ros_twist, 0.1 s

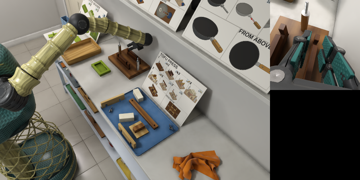R 965 -103 152, 4 74 -67, 100 -5 0, 26. Base. Camera 69 -1203 1187, 44 52 -73, 76 -65 -1

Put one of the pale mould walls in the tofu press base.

twist: {linear: {x: -0.192, y: -0.018, z: 0.149}, angular: {x: 0.20, y: 0.09, z: 0.57}}
gripper: {position: 0.026}
cmd_vel: {linear: {x: 0.000, y: 0.000}, angular: {z: 0.00}}
